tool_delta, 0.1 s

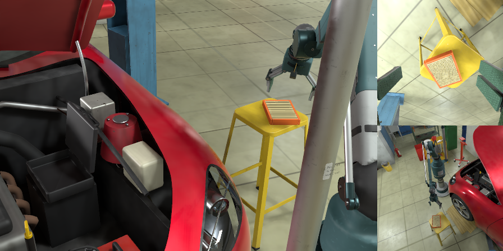R 450 832 1710, 1 95 30, -93 -10 35, 164. Camera 1679, 1 51 86, 100 -2 0

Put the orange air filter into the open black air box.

R475504553501506480500
